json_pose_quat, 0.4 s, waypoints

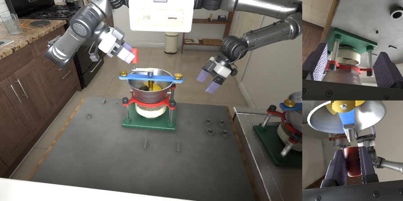R 409 -81 286, -8 76 -64, -100 -10 0, 24. L 338 212 144, 16 -47 -87, 95 31 0, 80. Base. Camera 1001 64 549, -79 -9 -61, -12 99 0
{"right": {"position": [0.409, -0.081, 0.286], "rotation": [0.283, -0.671, 0.608, 0.316], "gripper": 0.024}, "left": {"position": [0.338, 0.212, 0.144], "rotation": [0.210, 0.567, 0.782, -0.151], "gripper": 0.080}, "base": [0.000, 0.000, 0.000]}

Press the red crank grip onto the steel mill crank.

{"right": {"position": [0.409, -0.083, 0.273], "rotation": [0.286, -0.673, 0.607, 0.313], "gripper": 0.000}, "left": {"position": [0.338, 0.213, 0.144]}}
